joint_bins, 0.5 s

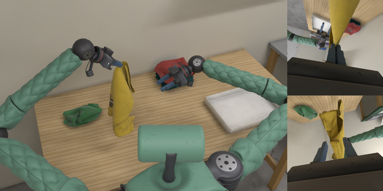R joints 92 73 -82 120 146 -52 -58, 637 -223 328, 1 91 -41, -100 1 0, 44. L joints 97 39 -60 114 107 -70 4, 648 -18 513, 16 -72 -67, 97 22 0, 3. Torso joints 589. Base. Camera -458 276 1389, 68 -25 -68, -35 -94 -1

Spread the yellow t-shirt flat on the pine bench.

132 124 127 132 117 144 147 103 141 131 116 139 100 132 179 1 128 128 128 128
